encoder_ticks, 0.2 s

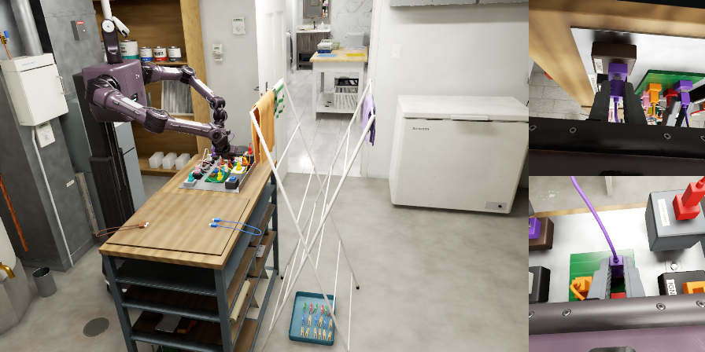R joints 67 12 -95 56 -36 18 -132, 573 93 52, 6 69 -72, 100 -8 1, 15. L joints 72 60 -104 90 -40 30 -152, 453 192 65, -4 -68 -73, 100 -8 1, 15. Torso joints 808. Base. Camera 1086 -1771 848, -16 89 -43, 99 16 -4
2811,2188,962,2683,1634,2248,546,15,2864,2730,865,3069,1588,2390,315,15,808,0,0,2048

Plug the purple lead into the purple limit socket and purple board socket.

2810,2181,959,2672,1631,2250,546,0,2861,2724,863,3065,1588,2387,316,0,807,0,0,2048
